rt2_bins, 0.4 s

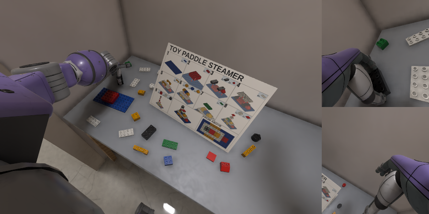R 494 -192 599, 0 0 -100, 100 0 0, 96, tips 15 -12 123, 21 106 124, 4 106 125, -13 107 122. L 541 545 21, 0 0 -100, -71 -70 0, 57, tips 16 -12 124, 23 -84 125, 6 -84 125, -10 -40 62. Base. Head 30 55. Camera 127 36 613, 50 29 -82, 50 -87 0

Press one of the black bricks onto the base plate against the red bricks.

0 128 128 128 128 128 128 0 128 128 128 128 128 128 128 128 128 128 128 128 128 128 136 128 128 128 141 128 128 128 128 128 128 128 128 128 128 127 125 128 128 128 128 128
